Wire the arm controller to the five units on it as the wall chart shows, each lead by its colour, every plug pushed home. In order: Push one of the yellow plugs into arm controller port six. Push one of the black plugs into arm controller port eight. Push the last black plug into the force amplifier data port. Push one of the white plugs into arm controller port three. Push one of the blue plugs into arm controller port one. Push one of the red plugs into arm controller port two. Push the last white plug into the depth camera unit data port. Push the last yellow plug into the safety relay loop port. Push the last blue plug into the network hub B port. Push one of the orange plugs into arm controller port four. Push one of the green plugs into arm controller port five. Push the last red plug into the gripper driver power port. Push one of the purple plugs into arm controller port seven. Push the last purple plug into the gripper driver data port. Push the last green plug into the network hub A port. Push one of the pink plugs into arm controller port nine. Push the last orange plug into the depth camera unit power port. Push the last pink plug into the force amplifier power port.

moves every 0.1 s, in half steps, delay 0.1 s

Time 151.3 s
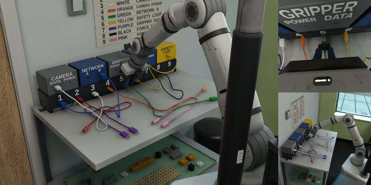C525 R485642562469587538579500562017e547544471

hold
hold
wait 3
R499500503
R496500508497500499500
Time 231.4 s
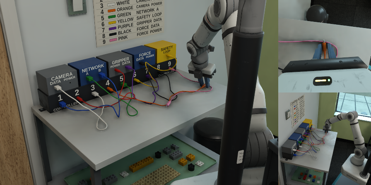C525 R575648573526591533578500438014e569543477

hold
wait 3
R500488500
R499472498
R495446491500498500500
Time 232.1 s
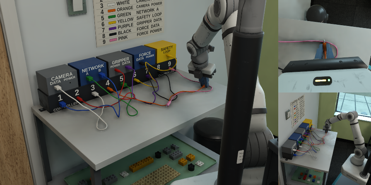C525 R575648573526591533578500438011e569543476

R488426483500496500500
R479412473500492500500
R470410465498488501500
R464414461498484501500
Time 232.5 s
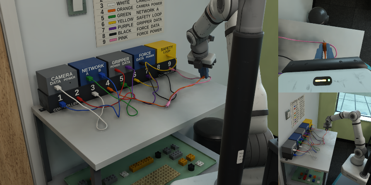C525 R571631569524591534581501441011e569537464

R463418455500480500500
R459422450500474500500
R456422447500472500500
R453428446498470501500
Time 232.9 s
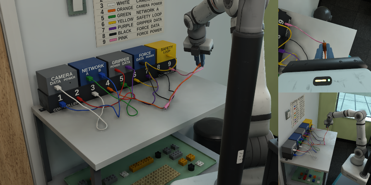C525 R564616561519591537588501453011e570533452

R452432442498466501500
R450436436500464500500
R449440432500464500500
R448446428498464501500
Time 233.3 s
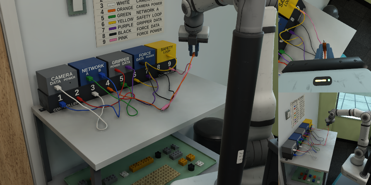C525 R554602549510591541597501475011e572530436

R448450428498462501500
R445454425500462500500
R442460424500462500500
R438470423498462501500
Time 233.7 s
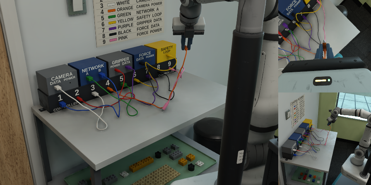C525 R543591534499591542600500502011e577529422

R434476424498464501500
R430484424498468501500
R426490427498470501500
R423498430498472501500
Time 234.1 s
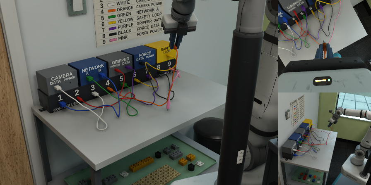C525 R529585518489591541596500527011e583530413

R421502431499474503500
R420508433499480503500
R421512437498484501500
R429514447500490500500
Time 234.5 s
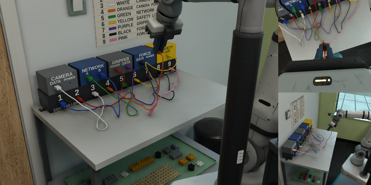C525 R513585503481591538590500544011e588531412

R442512457500494500500
R459508471
R474504483
R487502492499500503500
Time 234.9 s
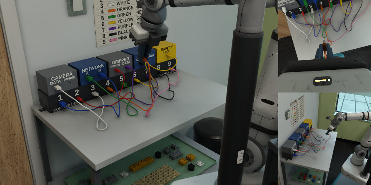C525 R500588493480591537587500549011e588530417

hold
hold
hold
hold
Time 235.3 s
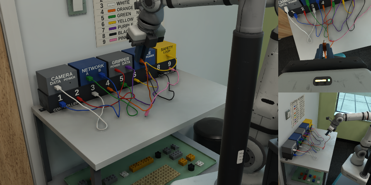C525 R499588492479591536587501549011e588530417

hold
hold
R499496498
R497494497
R491498490
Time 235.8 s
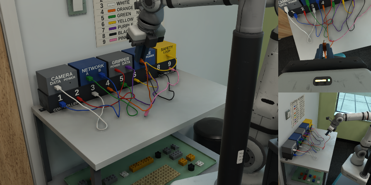C525 R499588492479591536587501549011e588530417

R481506481
R469514470500498500500
R461518462500496500500
R458522459500494500500
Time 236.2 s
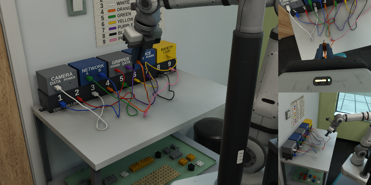C525 R496589488479591536587501549011e588530418

R457528457498494501500
R458532459498492501500
R458534461498490501500
R459534463500488500500
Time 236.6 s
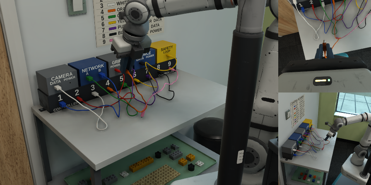C525 R486596479477591535584500554011e584529422

R459534465500488500500
R457536465500488500500
R455536464498488501500
R453534465498488501500
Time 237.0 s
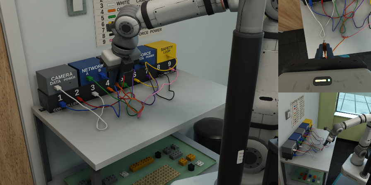C525 R478602472475591534580500560011e580529424

R452532467500488500500
R452532469500490500500
R453534471500490500500
R451532472499492503500
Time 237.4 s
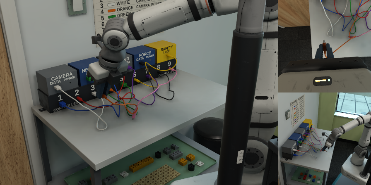C525 R468609465473591531575500566011e572529427

R454532473499494503500
R459528475500496500500
R467522481
R477514486500498500500
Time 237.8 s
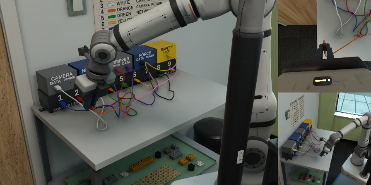C525 R459616460471591530572500569011e562530428

R487508492
R494502495
hold
R500500500
